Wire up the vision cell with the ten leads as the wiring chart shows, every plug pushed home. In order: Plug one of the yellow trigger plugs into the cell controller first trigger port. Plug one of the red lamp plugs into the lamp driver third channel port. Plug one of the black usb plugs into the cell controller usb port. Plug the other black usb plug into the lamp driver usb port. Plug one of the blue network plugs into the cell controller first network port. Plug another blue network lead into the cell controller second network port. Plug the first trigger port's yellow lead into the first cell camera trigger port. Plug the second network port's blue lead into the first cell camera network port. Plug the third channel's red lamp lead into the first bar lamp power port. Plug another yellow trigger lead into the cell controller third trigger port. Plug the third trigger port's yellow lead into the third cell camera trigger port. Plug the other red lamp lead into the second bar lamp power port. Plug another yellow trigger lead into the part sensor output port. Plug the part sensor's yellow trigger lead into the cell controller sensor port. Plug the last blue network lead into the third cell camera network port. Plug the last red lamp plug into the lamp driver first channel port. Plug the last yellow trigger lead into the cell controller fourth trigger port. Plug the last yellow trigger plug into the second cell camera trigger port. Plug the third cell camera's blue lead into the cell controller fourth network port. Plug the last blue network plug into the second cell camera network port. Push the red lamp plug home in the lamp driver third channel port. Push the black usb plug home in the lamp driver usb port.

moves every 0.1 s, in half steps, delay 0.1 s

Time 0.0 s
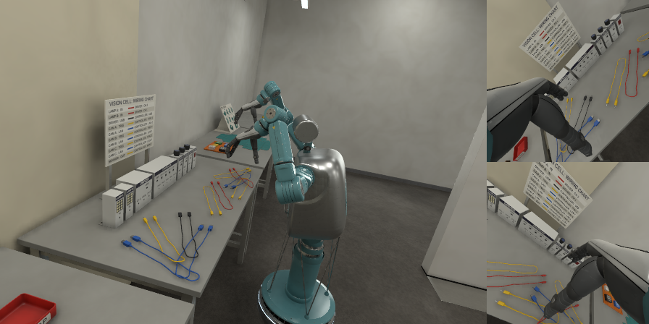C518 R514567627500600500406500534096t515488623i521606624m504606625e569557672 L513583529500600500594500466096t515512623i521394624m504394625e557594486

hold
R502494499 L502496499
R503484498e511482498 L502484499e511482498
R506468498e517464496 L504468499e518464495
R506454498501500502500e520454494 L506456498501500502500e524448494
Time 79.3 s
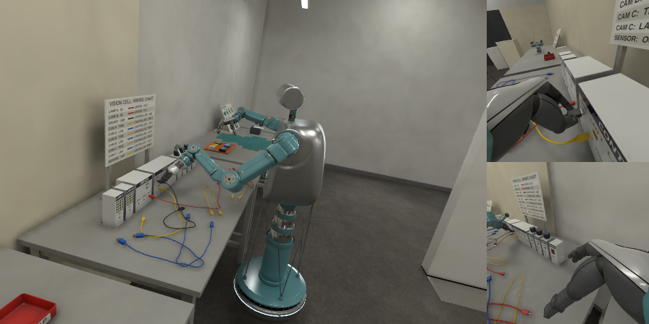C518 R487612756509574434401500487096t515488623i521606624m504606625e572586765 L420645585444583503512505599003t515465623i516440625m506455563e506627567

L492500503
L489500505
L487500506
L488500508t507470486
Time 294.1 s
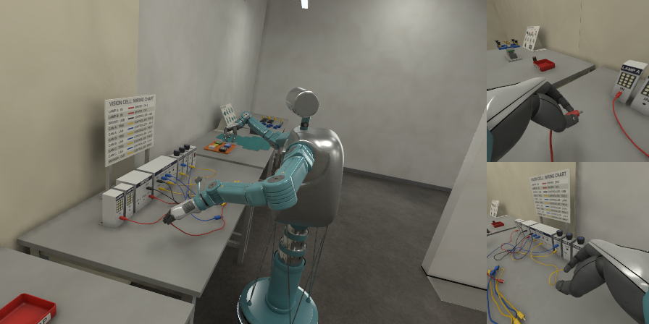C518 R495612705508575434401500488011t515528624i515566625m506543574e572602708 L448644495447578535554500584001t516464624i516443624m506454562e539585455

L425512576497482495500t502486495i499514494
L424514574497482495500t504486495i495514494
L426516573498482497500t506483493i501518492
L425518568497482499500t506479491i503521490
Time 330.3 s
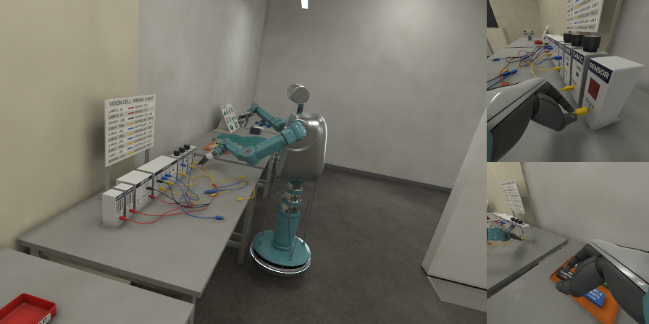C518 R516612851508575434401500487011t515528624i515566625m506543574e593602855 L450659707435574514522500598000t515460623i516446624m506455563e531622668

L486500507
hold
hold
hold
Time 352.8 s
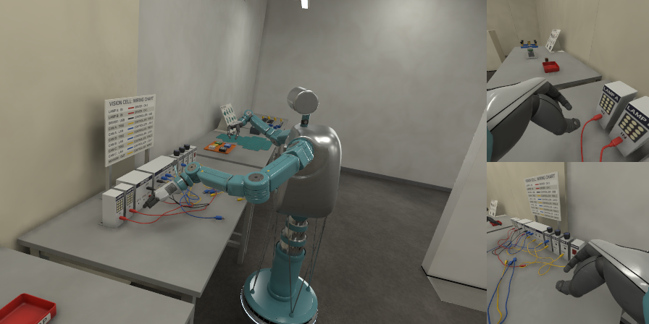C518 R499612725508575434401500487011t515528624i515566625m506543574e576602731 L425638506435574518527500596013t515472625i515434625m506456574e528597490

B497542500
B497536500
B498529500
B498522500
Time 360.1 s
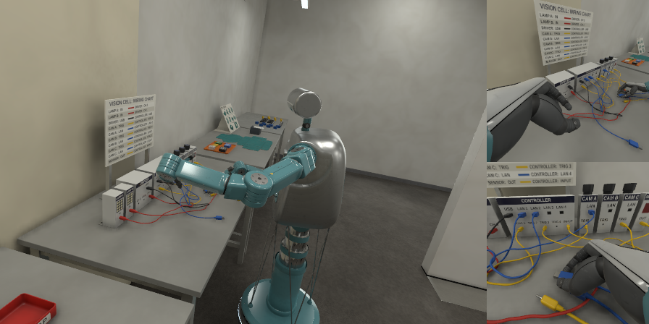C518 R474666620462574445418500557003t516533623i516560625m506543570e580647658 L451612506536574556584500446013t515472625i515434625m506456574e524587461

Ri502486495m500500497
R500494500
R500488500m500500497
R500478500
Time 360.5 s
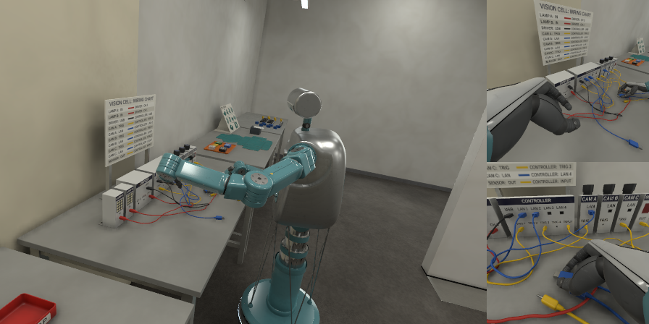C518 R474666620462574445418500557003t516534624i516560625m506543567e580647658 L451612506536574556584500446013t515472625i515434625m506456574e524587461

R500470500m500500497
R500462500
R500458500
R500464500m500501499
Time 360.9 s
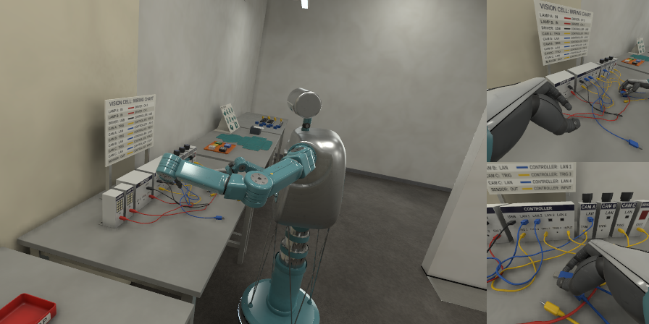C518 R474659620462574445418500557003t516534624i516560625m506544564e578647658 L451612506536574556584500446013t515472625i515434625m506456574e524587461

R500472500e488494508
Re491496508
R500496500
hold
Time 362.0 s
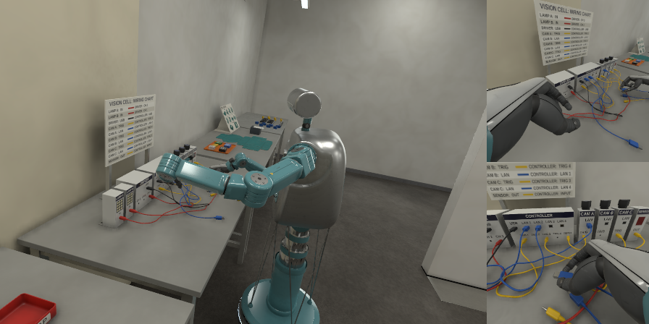C518 R474654621461574445419500558004t516534624i516560625m506544563e576646659 L451612506536574556584500446013t515472625i515434625m506456574e524587461

R471476540497518499500
R463468549497524499500
R455460559497528499500
R449452565497530499500e450478500
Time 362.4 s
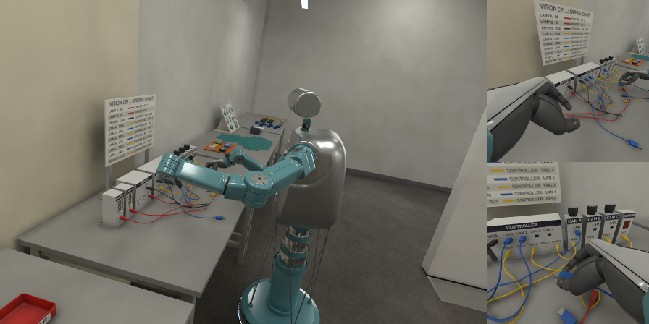C518 R467648630454573450428501569004t516534624i516560625m506544563e571645658 L451612506536574556584500446013t515472625i515434625m506456574e524587461

R447452568496530501500e444466520
R448452570497532502500e447464521
R452456572497534502500e449470507 L500500500
R456460575497536502500e454468506
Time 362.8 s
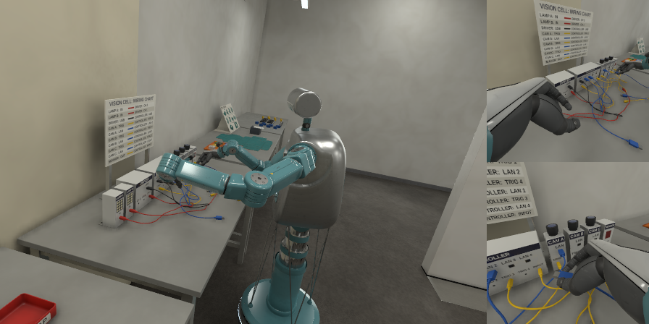C518 R455638645443572460445503584004t516534624i516560625m506544563e560639661 L451612506536574556584500446013t515472625i515434625m506456574e524587461

R465470574497536502500e461468514
R475476574497536502500t502515495i502485494e469472515
R485488572497536502500t502517494i502483493e478482507
R494494571497536502500e487488502
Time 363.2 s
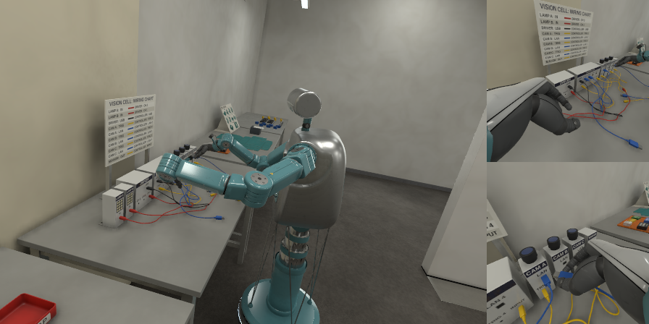C518 R448632661433570474469506595004t516534624i516560625m506544563e552632663 L451612506536574556584500446013t515472625i515434625m506456574e524587461

R505504569498536501500i503483494
R511512567499536503500
R513522568498536504500
R513528563498536504500
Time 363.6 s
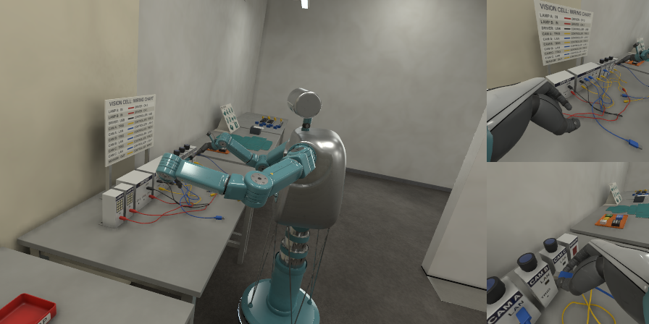C518 R449633677428568491495507600003t516534624i516560625m506544563e550631663 L451612506536574556584500446013t515472625i515434625m506456574e524587461

R507534555498534504500
R498540544499530503500t502519493i503481492e492492503
R488538532499522503500e486482512
R479534523500516500500e482482505
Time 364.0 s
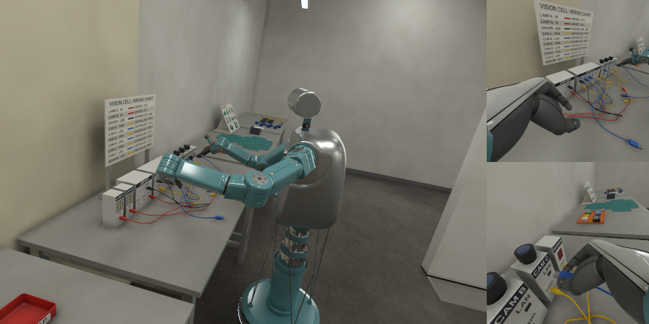C518 R449641689426567508518509598003t516534624i516560625m506544563e550631662 L451612506536574556584500446013t515472625i515434625m506456574e524587461

R479526512500508500500i503481493e482486495
R483518504
R491506501
hold
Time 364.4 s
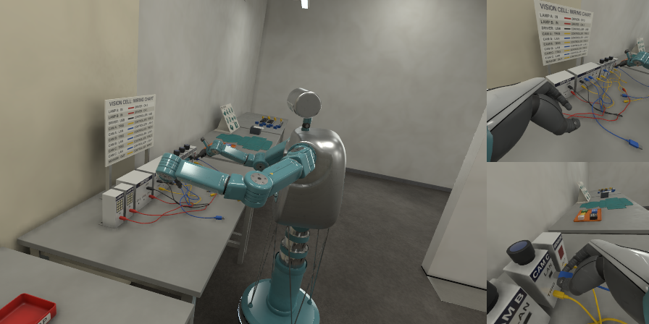C518 R445645691426566511523509597003t516534624i517560625m506544563e546628662 L451612506536574556584500446013t515472625i515434625m506456574e524587461

hold
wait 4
R499500498501502497500
R497500499504504495500
R496500498506504494500
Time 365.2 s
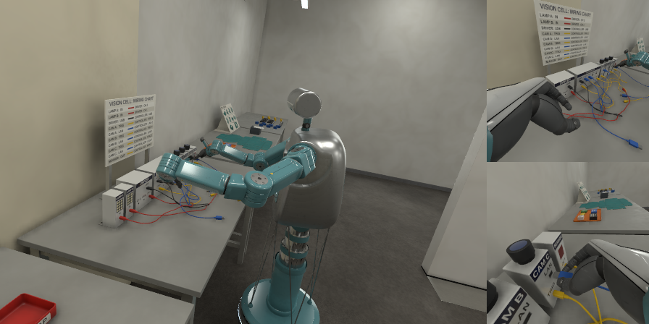C518 R445646691427567512524508597003t516534624i517560625m506544563e546627662 L451612506536574556584500446013t515472625i515434625m506456574e524587461

R496498498506506491500
R496498498508506490500
R496498498507504493500
R497500499506504494500
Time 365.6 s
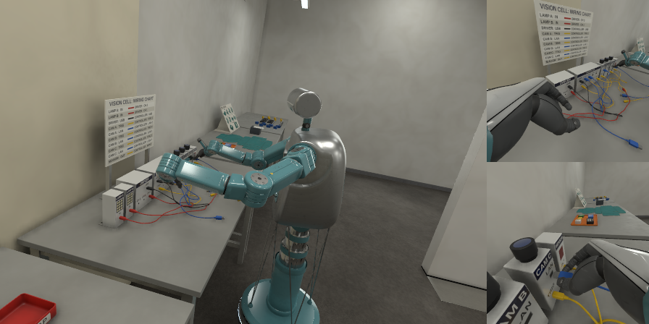C518 R445645691432571519528502596003t516534624i517560625m506544563e543625660 L451612506536574556584500446013t515472625i515434625m506456574e524587461

R497500499504504495500
hold
Rt503519493i502481492
hold
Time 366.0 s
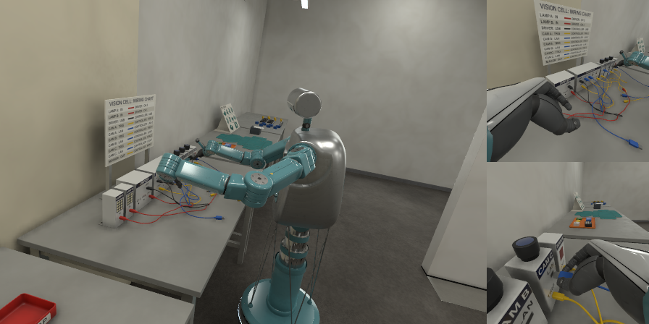C518 R444645691434572522530499596003t516534624i517560625m506544563e540623658 L451612506536574556584500446013t515472625i515434625m506456574e524587461

hold
hold
hold
hold
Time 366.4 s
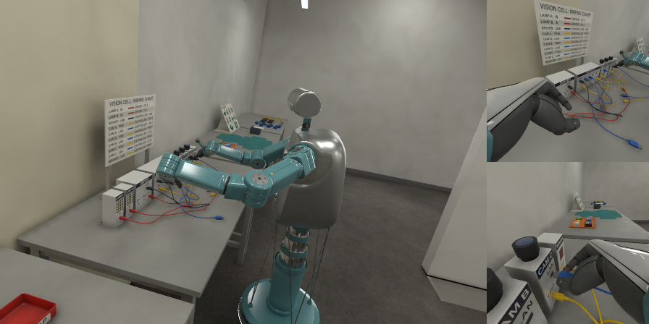C518 R444646691434572522530499596003t517534624i516560625m506544563e540623658 L451612506536574556584500446013t515472625i515434625m506456574e524587461

hold
hold
hold
R498500501504492499500
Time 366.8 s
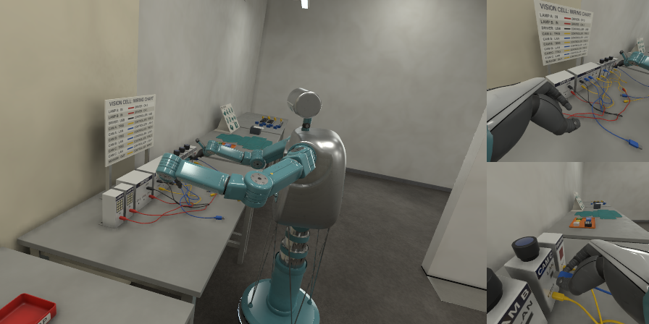C518 R444646691434572522530499596003t517534624i516560625m506544563e541623659 L451612506536574556584500446013t515472625i515434625m506456574e524587461

R496498501511484498500
R494498502508486497500
R494500502
R494500502
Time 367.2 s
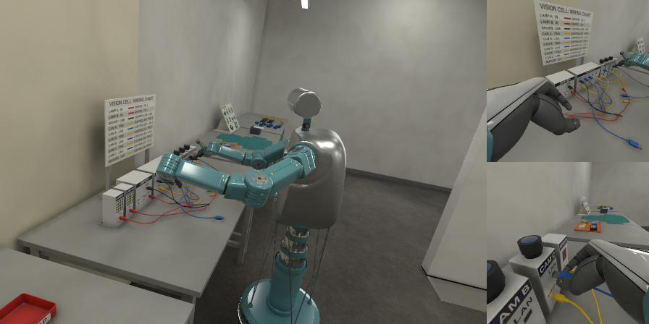C518 R444645691433572520522494597003t517534624i516560625m506544563e542624660 L451612506536574556584500446013t515472625i515434625m506456574e524587461

R494500502
R496498501
hold
hold
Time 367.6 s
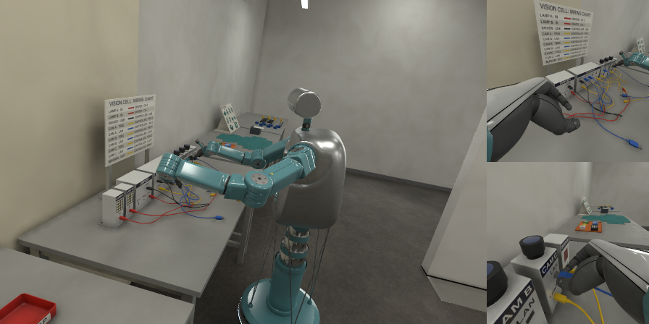C518 R442645692433572519522494597003t517534624i516560625m506544563e541623660 L451612506536574556584500446013t515472625i515434625m506456574e524587461

hold
Rt500519493
hold
hold
R496502501
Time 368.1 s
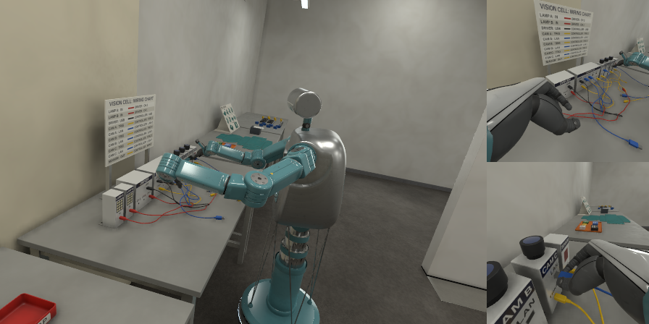C518 R442645692433572519522494597003t517534624i516560625m506544563e541623660 L451612506536574556584500446013t515472625i515434625m506456574e524587461

R491502501
R491500501t502520492i504479491
R488500500t503524490i505476489
R486502500t503527489i505473487
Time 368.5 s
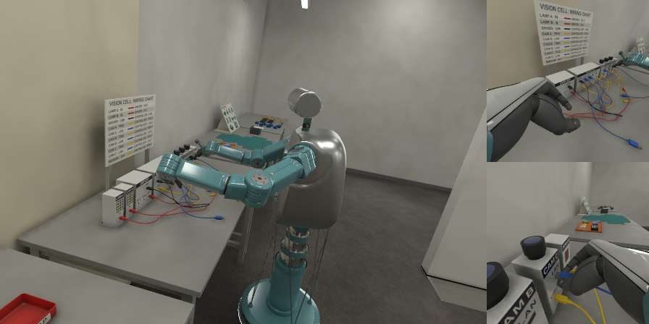C518 R442645692433572520522494597003t516534623i516560625m506544563e540622660 L452612506536574556584500446013t515472625i515434625m506456574e524587461

R486502500t504530487i506470485
R486502500t504531485i506469483
R484502501
R481502500
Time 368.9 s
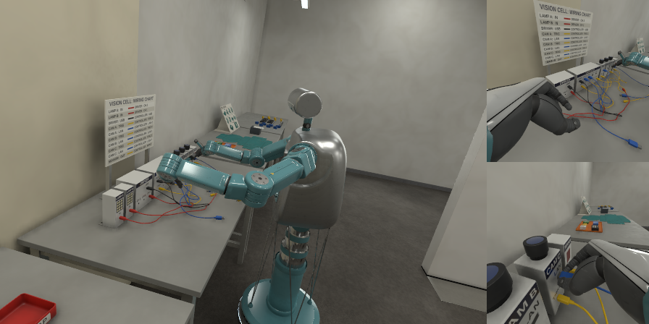C518 R440645692434572520522494597002t515535623i516560625m506544563e539621659 L452611506536574556584500446013t515472625i515434625m506456574e524587461

R481502500
R482502502
hold
hold
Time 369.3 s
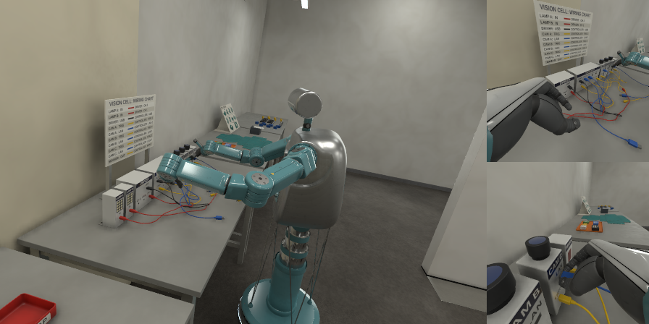C518 R440645692434572520522494597002t513536623i516561625m506544563e538620658 L452611506536574556584500446013t515472625i515434625m506456574e524587461

R494502502
R503500501t504523490i504475489
R502500499t501508497i501491497
R500500500t499500500i499500500
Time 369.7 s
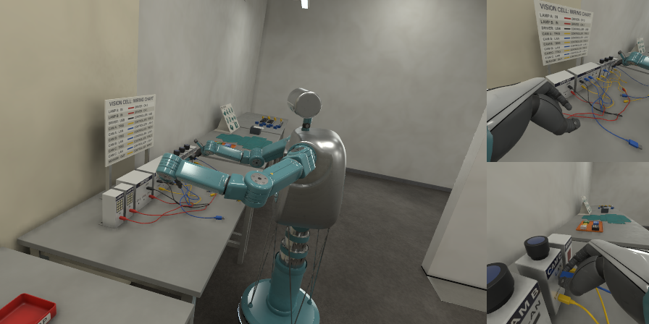C518 R440645692433572519522494597002t514536623i517561625m506544563e539621659 L451612506536574556584500446013t515472625i515434625m506456574e524587461

Rt499499500i499501500
Rt499498500i500501500
Rt499498500i500502500
Rt500498500
Rt500498500i500502500
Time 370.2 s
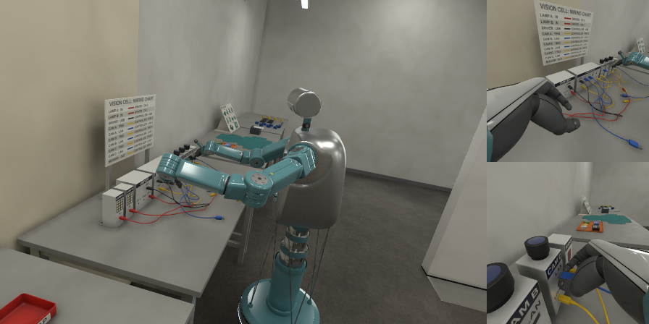C518 R440645692433572519522494597007t513532623i516564625m506544563e539621659 L451612506536574556584500446013t515472625i515434625m506456574e524587461

Rt500497500i500501500m500500501
R506500498t501497501m500499505
R512502497497500499500t501497501i499500500m500500506
R518502498494500499500t501498501m500499504
R521500498493500497500t501498501i499501500m500498504
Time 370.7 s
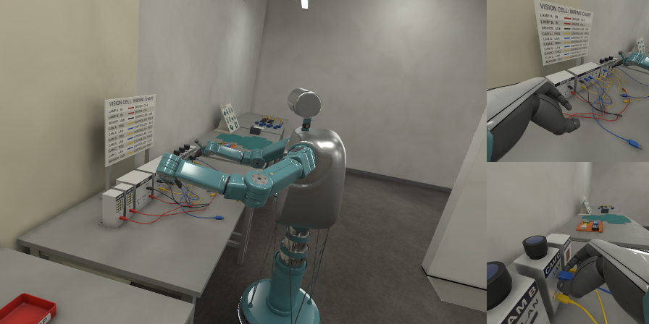C518 R441645692433572519522494597010t514529624i516565625m506544567e540622659 L451612506536574556584500446013t515472625i515434625m506456574e524587461

R522500497493500497500m500499504
R519500497494500499500t501499500
R515502497494500499500t501500500m500500502
R509502499m500500502
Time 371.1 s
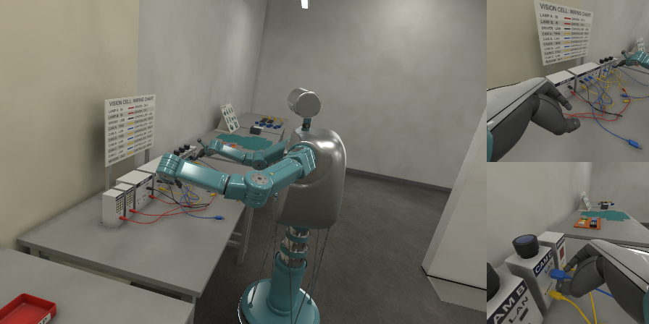C518 R445645691434574516522498598012t514527625i515567625m507542571e544625661 L451612506536574556584500446013t515472625i515434625m506456574e524587461

Rm500501502
hold
Rt500503500i500497500
Rt500505500i500495500
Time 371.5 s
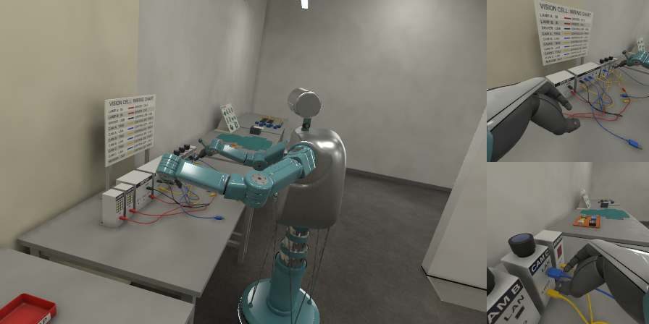C518 R447646691434574514521500598013t515527624i515567625m507543573e545626661 L451612506536574556584500446013t515472625i515434625m506456574e524587461

Rt500505500i500495500
Rt500505500i501494500
Rt500501500i500499500
Rt500508498i501492498m500500499
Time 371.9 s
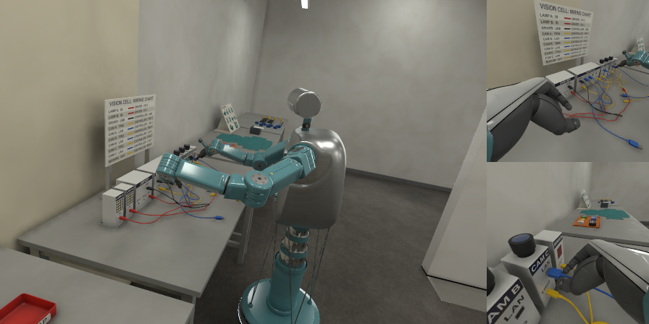C518 R447646691435574514522500598005t515532624i515562626m507543574e544626661 L451612506536574556584500446013t515472625i515434625m506456574e524587461

Rt502516495i503484494m500500497
Rt502520493i504479492
Rt501513495i502487495m500500497
Rt501507498i501492498m500500497
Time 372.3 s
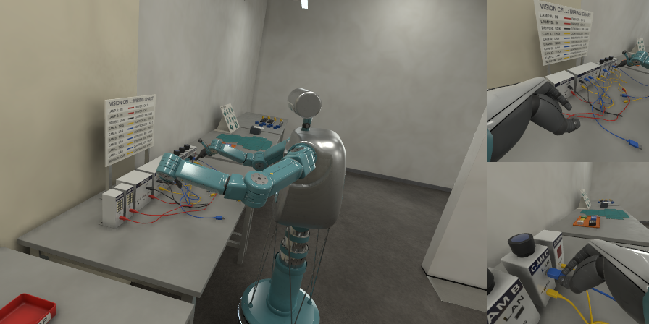C518 R447646691435574514522500598000t516539623i517555624m507543572e545626661 L451612506536574556584500446013t515472625i515434625m506456574e524587461

Rt501510497i501489496m500500497
R500500500t502514495i503485494m500500497
Rt502519492i503480491m500500497
Ri503481492m500500497
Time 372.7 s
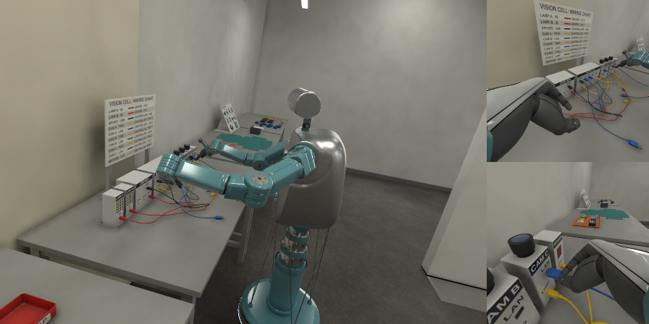C518 R447646691435574514522500598000t516539623i517555625m507544568e545626661 L451612506536574556584500446013t515472625i515434625m506456574e524587461

Rt502519492i502480491m500500497
Rt502523490i503476488m500500497
Rt502517494i503483493
Rt502513495i503486494m500501498
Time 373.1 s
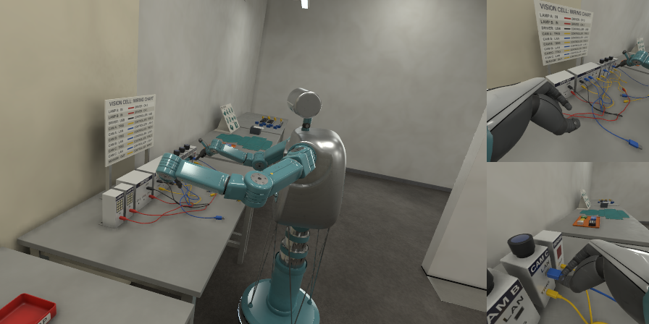C518 R447646691435574515522500598000t515539623i516555625m507544565e545626661 L451612506536574556584500446013t515472625i515434625m506456574e524587461

hold
Rm500501499
R497500499t501515494i502483493
R492498498t502519492i503480491
R489500498t502522490i503477489
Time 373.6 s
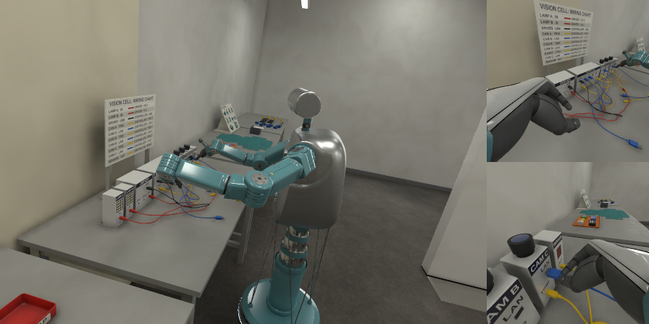C518 R447646691435574515522500598000t515539623i516555625m507545563e545626661 L451612506536574556584500446013t515472625i515434625m506456574e524587461

R487500499t504525488i506474487
R484500498t504528486i506471484
R483498499t505531484i507468482
R484498498
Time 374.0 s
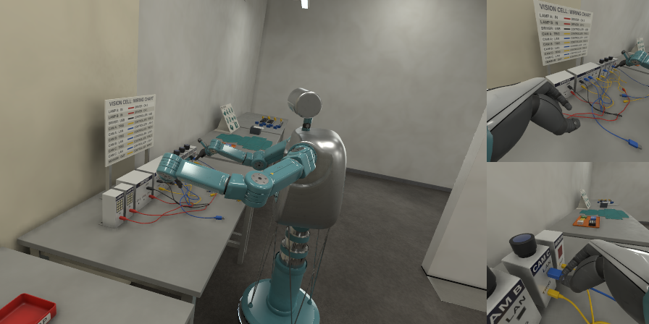C518 R446646691435575515522500597000t514540623i516555625m507545562e543625660 L452611506536574556584500446013t515472625i515434625m506456574e524587461

R487498499
hold
hold
R494500499
R502500499t505529485
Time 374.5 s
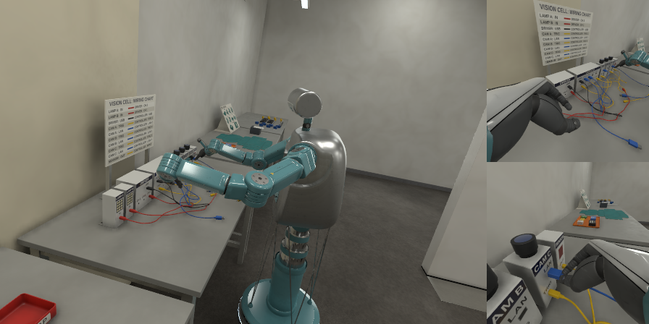C518 R446646691435575515523500597000t514541623i516556625m507545562e543625660 L452611506536574556584500446013t515472625i515434625m506456574e524587461

R503500501t504520491i505477488m500500502
Rt501500499i501497497m500499507
Rt500486501i499511500m499500507
Rt500484502i499514501m499499509
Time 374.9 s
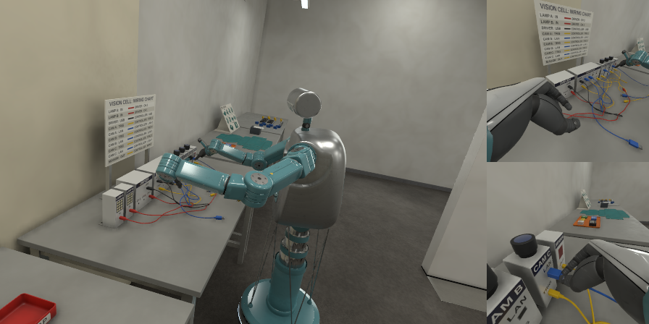C518 R446646691435574515522500598000t515540623i516556625m507544565e544626661 L451612506536574556584500446013t515472625i515434625m506456574e524587461

R500500500t500483501i499515501
Rt500493501i499507501m500499504
Rt500499500i499501500m500500502
Ri500498500
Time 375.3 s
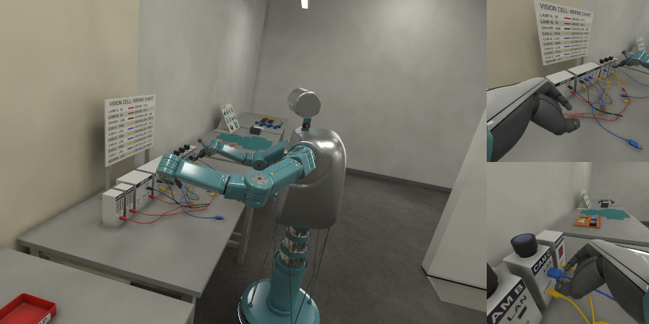C518 R446646691434574514521500598018t515524624i515570625m506543573e544626661 L451612506536574556584500446013t515472625i515434625m506456574e524587461

R506492498
R512484497e506502513
R521472496
R530462495
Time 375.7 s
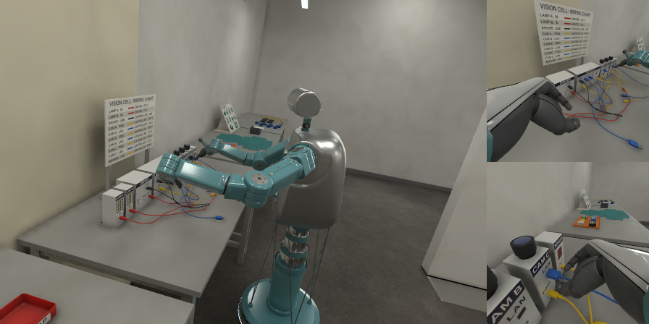C518 R447644690434574515522500598016t515525625i515569625m506543574e545626662 L451612506536574556584500446013t515472625i515434625m506456574e524587461

R541456492
R547456488
R546466489
R536476493
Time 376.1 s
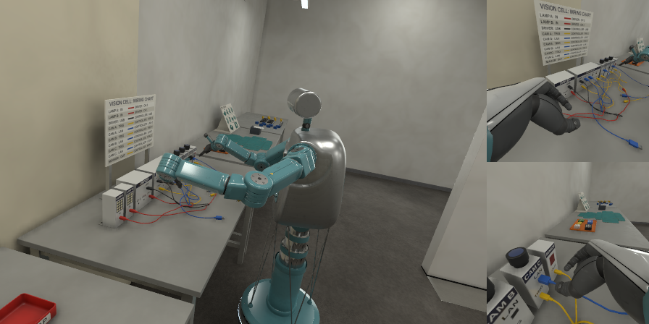C518 R456635689434574514521500598016t515525625i515569625m506543574e549629665 L451612506536574556584500446013t515472625i515434625m506456574e524587461

R521490496
hold
hold
hold
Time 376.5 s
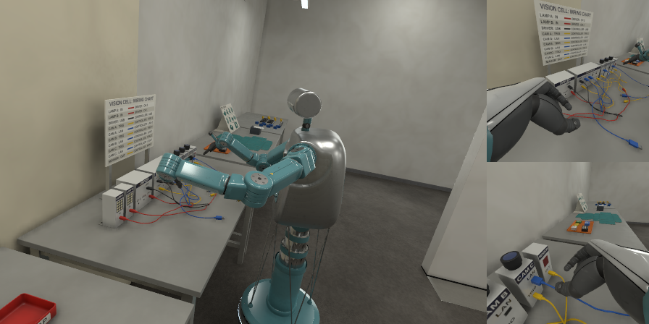C518 R461632687434574514522500598016t515525625i515569625m506543574e551630665 L451612506536574556584500446013t515472625i515434625m506456574e524587461

hold
B501496500
B505486500
B509472500
B513459500
